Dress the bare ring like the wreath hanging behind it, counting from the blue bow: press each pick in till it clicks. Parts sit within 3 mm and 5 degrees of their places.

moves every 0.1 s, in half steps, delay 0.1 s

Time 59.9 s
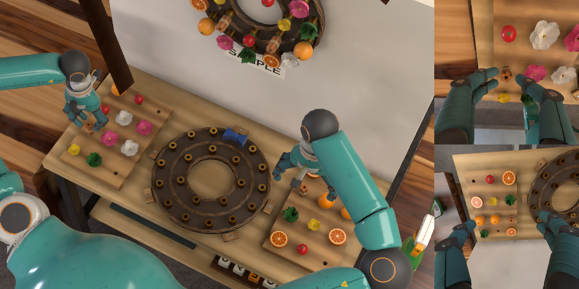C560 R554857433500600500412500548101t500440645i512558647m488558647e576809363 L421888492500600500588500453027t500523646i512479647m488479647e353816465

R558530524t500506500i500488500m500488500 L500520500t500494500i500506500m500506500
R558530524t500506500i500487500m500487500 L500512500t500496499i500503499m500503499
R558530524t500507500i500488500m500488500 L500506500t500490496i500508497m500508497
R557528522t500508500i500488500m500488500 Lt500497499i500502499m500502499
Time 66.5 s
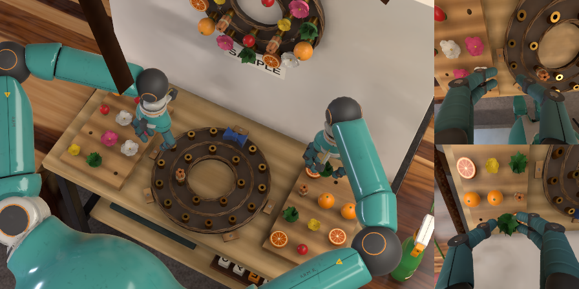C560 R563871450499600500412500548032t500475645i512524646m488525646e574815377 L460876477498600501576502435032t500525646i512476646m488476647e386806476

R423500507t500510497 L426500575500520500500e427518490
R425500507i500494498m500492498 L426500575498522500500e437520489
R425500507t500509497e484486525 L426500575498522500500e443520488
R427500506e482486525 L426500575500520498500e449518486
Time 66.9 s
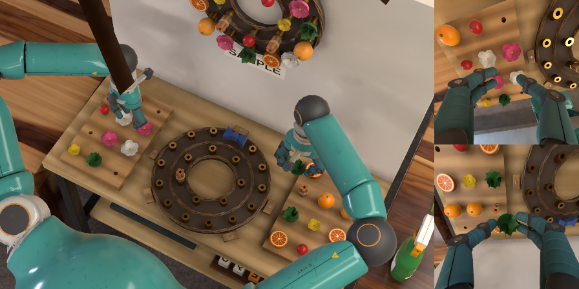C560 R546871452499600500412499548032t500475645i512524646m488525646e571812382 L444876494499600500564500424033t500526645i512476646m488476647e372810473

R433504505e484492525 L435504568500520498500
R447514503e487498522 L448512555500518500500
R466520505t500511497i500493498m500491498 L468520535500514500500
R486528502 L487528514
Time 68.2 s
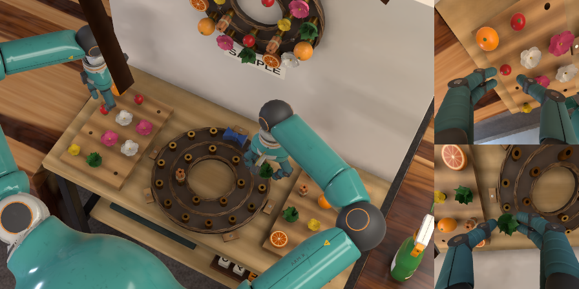C560 R532878453499600500412499548032t500475645i512524646m488525646e568814388 L430883508500600500552500415033t500526645i512476646m488476647e365815472

R494540491 L498534499
R497542495502500500500 L498536500
R500536498t500517494i500487496m500485495 L500530500
R500530500t500526489i500480493m500478492 L500522500
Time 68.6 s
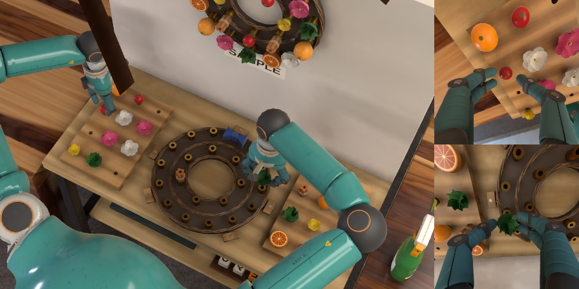C560 R531886451499600500412499548032t500475645i512524646m488525646e570817388 L429890508500600499552500415033t500526645i512476646m488476647e365817473

R500526500t500527488 L500514500
R500524500i500480493m500477492 L500510500
R500524500t500524490i500482494m500479493 Lt500495500i500505500m500505500
R500524502t500518494i500486496m500483495e498506507
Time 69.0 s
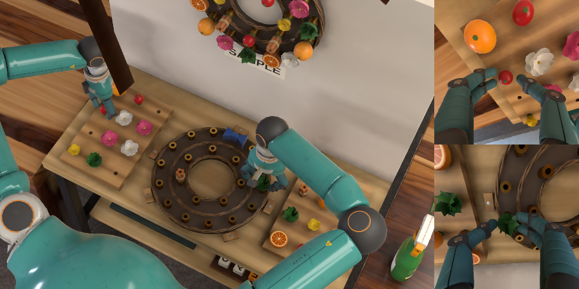C560 R531892451499600500412499548030t500476644i512523646m488525646e570820389 L429893507500600500552500415033t500526645i512476646m488476647e365817473

R500524500t500520493i500485496m500482495e498506507 Lt500495500m500505500
R500524502t500524490i500482494m500481494e499506504 Lt500499500i500501500m500501500
Rt500528488i500480493m500478493 Lt500493498i500505499m500505499
Rt500530487i500479493m500477492 Lt500498500i500503500m500502500
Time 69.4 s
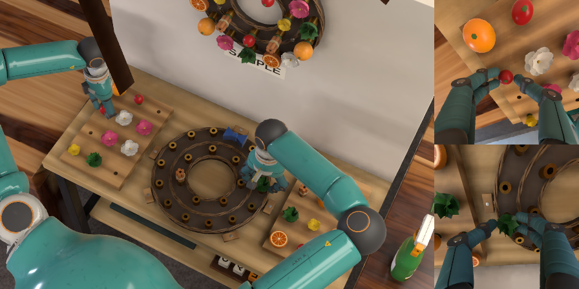C560 R531892451499600501412499548030t500476644i512523645m488524645e570819389 L429893507500600500552500415023t500521645i512480646m488481647e366817473

R502522501i500479493 Lt500495499i500504499m500504499
Lt500490496i500508497m500508497
L501502504t500486494i500510496m500510496
L501502506t500489496i500508497m500507497
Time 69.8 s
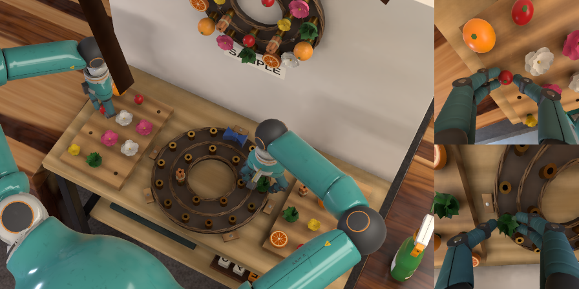C560 R531892451499600501412499548030t500476644i512522645m488524645e570819389 L429893507500600500552500415018t500518645i512482646m488484646e365818473

Li500508498m500507498
Lt500491497
hold
hold
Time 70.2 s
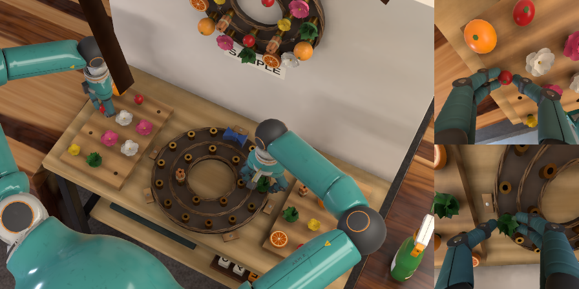C560 R531892451499600501412499548030t500476644i512522645m488524645e570819389 L429893508500600500552500415017t500517645i512482646m488484646e366818473

R500512502 Lt500492498i500507498m500506499
R500502500t500523491i500484495m500483495 L501500504t500493498
R500500500t500508498i500494499m500494499 L501488504m500505499
Rt500499500i500501500m500501500 L500470502t500494498i500505499m500504499
R500494502t500498500i500502500m500502500 L500438500t500496499i500504499m500503499
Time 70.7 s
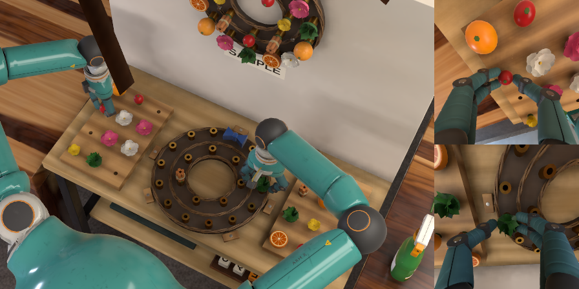C560 R531892451499600500412499548032t500475645i512523646m488525646e570819389 L429891508500600500552500415018t500518645i512482646m488484646e365817473

R500484502t500498500i500502500m500502500 L503414495t500497499i500503499m500502499e497472488
R500454500 L521416476t500498499m500501499e508468492
R502428500t500498500i500502500m500502500 L540434455500500502500i500502499e518472497
R516430504500494500500t500497500i500504500m500503500 L558464436t500498499m500501500e530476505
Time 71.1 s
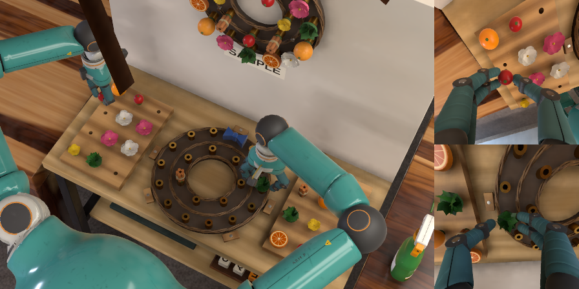C560 R531885451499600500412499548036t500473645i512525646m488527646e569815387 L432874505500600500552500415019t500518645i512482647m488483646e367811471

R534450510502490500500t500496500i500505500m500504500 L569488422t500496499i500503499m500502500
R547476515503486497500t500495501i500506501m500505501 L574500419500500500500t500494498i500505498m500504499
R556492517503484497500 L576502416
R559500520506484499500 L576502416500500500500t500494498i500506498e565478510
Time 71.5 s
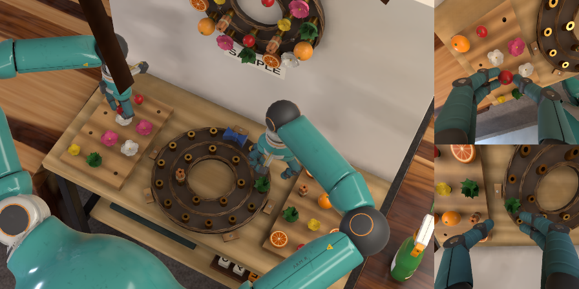C560 R539876454500600502409499541046t500468645i512531646m488531647e570814385 L448871488500600501552501415018t500518645i512482646m488483647e377807474

R559502520506484499500t500498500m500501500 L574502419i500505499e572474506
R558500518505484497500t500499500i500501500 L574502419e576478505
R561500519505484497500 L574500417e581480502
R561502519506484499500 L576500416e588480496
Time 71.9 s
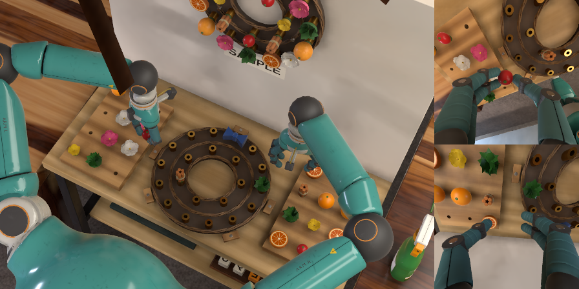C560 R552876458501600506404499529050t500466645i512533647m488533647e572816383 L464871470499600501552501415018t500518645i512482646m488483646e394802475

R556502518504484499500 L576502416500500500500t500495499e593480491
R547508515503484497500 L574500419m500503499e593482484
R534516512503486497500 L573502421t500496499i500504499e592484478
R518526506 L559510433
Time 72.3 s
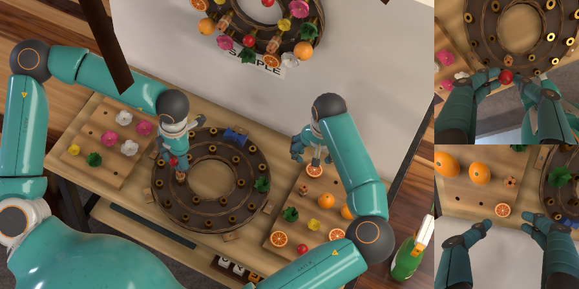C560 R563877462501600509402499517050t500466645i512533647m488533647e573819383 L481871452499600501552501415018t500518645i512482646m488483646e414798472

R507528502502498500500 L545516451t500497499i500503500m500502500
R500524500 L525524475t500498499i500502499m500501500
R498512500 L507528494
L498522500t500499499i500502499
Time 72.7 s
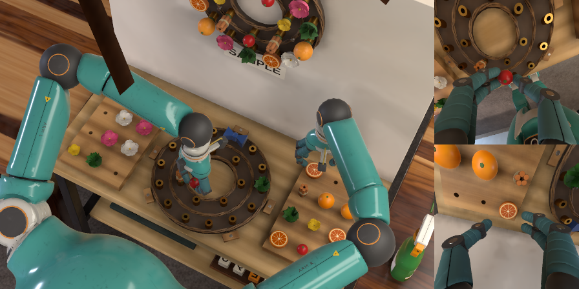C560 R565882462501600510401499515050t500466645i512533647m488533647e574821383 L490875443499600501552501415019t500518645i512481647m488483647e423799470

L498514500
Lt500497499i500503499m500502499
Lt500494499i500505499m500503499
Lt500493498m500504498
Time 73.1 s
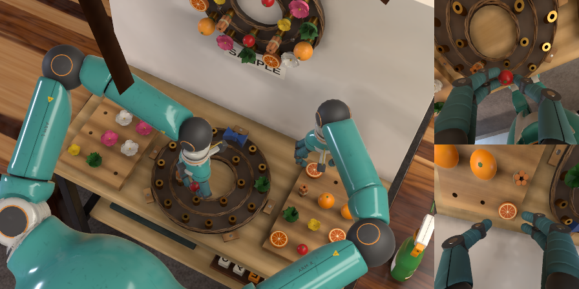C560 R564882462501600510401499515050t500466645i512533647m488533647e574821383 L489878443499600500552501415019t500519645i512482646m488483647e423800471

Li500506499
Lt500495498i500505499
Lt500496499i500504499m500503500
Lt500497499i500503499m500502500
